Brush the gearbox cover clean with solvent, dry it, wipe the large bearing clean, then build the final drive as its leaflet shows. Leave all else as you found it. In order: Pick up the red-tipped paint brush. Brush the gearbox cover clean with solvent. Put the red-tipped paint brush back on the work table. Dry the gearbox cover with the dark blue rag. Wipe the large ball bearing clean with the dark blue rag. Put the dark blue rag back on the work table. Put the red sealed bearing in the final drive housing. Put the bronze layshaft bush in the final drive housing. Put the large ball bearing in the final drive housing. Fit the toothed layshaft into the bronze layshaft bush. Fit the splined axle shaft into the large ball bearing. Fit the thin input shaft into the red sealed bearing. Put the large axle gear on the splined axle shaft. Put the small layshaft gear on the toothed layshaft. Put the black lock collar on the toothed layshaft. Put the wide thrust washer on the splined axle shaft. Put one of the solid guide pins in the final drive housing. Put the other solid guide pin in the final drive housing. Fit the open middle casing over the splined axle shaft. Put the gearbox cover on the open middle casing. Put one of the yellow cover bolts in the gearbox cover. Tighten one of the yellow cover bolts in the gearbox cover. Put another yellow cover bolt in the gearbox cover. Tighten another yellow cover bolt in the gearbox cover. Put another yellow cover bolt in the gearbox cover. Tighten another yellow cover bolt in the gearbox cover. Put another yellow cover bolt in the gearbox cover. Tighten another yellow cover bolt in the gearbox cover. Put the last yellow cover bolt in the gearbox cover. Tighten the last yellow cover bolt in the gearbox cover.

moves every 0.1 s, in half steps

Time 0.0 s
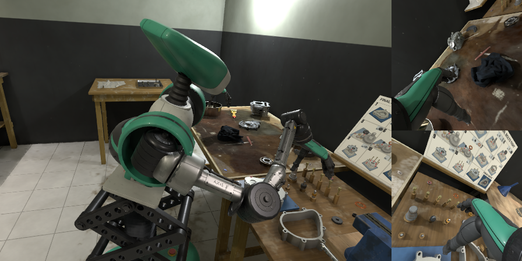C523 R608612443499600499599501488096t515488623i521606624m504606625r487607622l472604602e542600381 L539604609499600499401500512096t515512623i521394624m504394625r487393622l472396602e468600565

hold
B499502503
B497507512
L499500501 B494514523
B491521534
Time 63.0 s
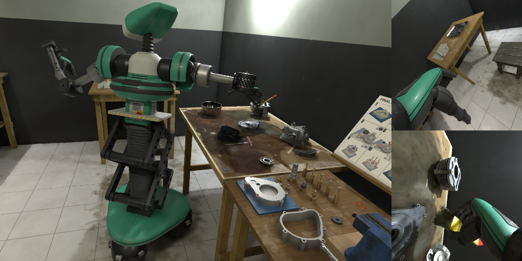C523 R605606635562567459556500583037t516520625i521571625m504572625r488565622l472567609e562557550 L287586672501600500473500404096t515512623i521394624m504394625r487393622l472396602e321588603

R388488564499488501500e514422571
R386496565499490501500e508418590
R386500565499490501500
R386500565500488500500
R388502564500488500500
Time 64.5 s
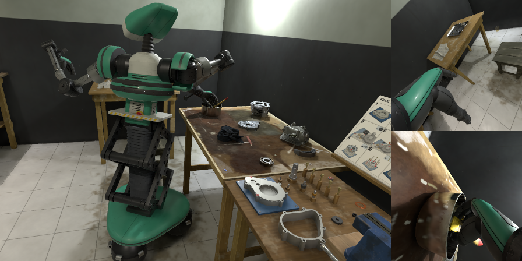C523 R538629675569567472537500593037t516520625i521571625m504572625r488565622l472567609e542540618 L287586672501600500473500404096t515512623i521394624m504394625r487393622l472396602e321589603

Rt501539486
hold
hold
hold
hold
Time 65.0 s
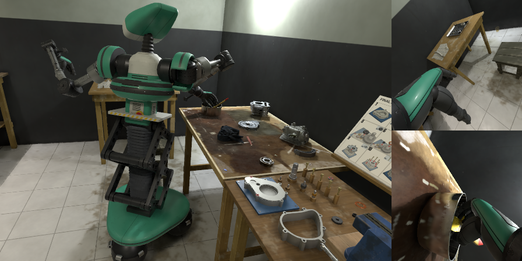C523 R538629675569567472537500593037t515520624i521571625m504572625r488565622l472567609e542541618 L287586672501600500473500404096t515512623i521394624m504394625r487393622l472396602e321589603

R497476503
R497450503
R499432501
R504426496
R519428488500502500500
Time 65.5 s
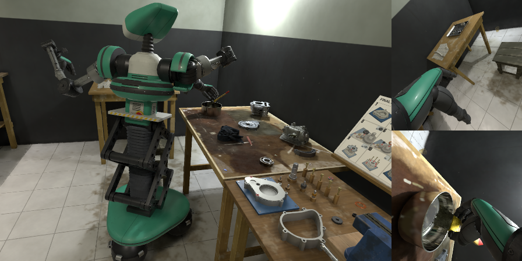C523 R539614675569567473537500593037t515520624i521571625m504572625r488565622l472567609e544534614 L287586672501600500473500404096t515512623i521394624m504394625r487393622l472396602e321589603

R541436476500504500500
R571454462500506500500e544488430
R594470449500510500500
R605486443499512499500
R605494443499514499500
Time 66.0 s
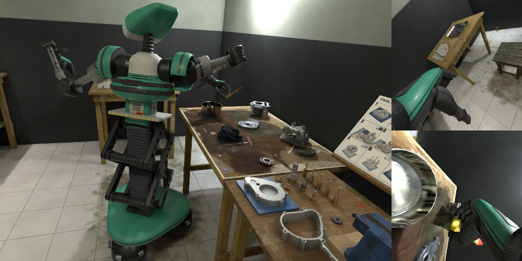C523 R560606663567567467544500590037t515520624i521571625m504572625r488565622l472567609e555531595 L287586672501600500473500404096t515512623i521394624m504394625r487393622l472396602e321589603

R605498443500514500500
R605498443500514500500
R608500443499514499500
R608502443499514499500
R606508444501514499500
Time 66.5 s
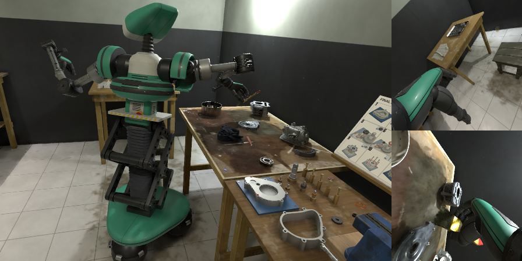C523 R588606648562567459555500583037t515520624i521571625m504572625r488565622l472567609e562538572 L287586672501600500473500404096t515512623i521394624m504394625r487393622l472396602e321589603

R599520445501514499500
R581544456
R560564467499504499500
R536562481
R520546490
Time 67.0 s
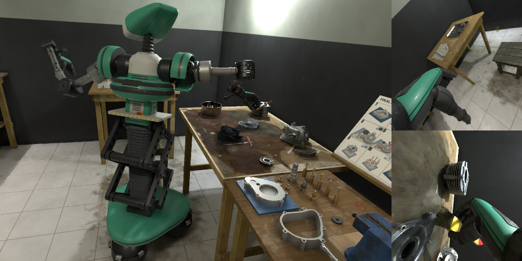C523 R605619638559567455560501580037t515520624i521571625m504572625r488565622l472567609e563545564 L287586672501600500473500404096t515512623i521394624m504394625r487393622l472396602e321589603

R509524495
hold
hold
hold
R501524499
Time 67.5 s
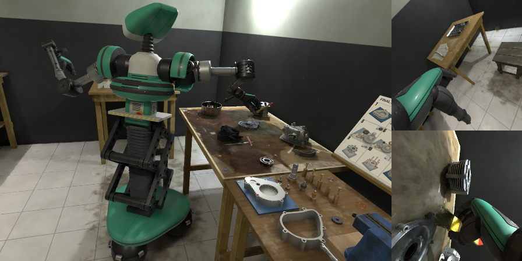C523 R605621638560567455560500580037t515520624i521571625m504572625r488566622l472567609e563545565 L287586672501600500473500404096t515512623i521394624m504394625r487393622l472396602e321589603

R507546496e498504521
R521548484
R538532474
R551514461
R559504455
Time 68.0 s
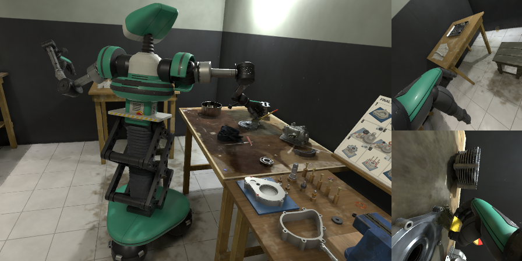C523 R614630631559567455560500580037t515520624i521571625m504572625r488566622l472567609e564548564 L287586672501600500473500404096t515512623i521394624m504394625r487393622l472396602e321589603

R560496453
R556486457e492536440
R530462473e489538443
R493442495e488534454
R447454516e494516481
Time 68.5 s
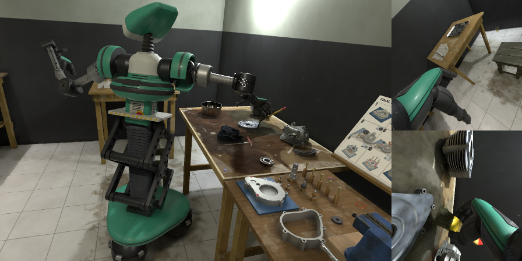C523 R621622625559567455560500580037t515520624i521571625m504572625r488566622l472567609e561557549 L287586672501600500473500404096t515512623i521394624m504394625r487393622l472396602e321588603

R411480530
R394496535
R395504533e510454553
R414518527e508452560
R437536517e505462565
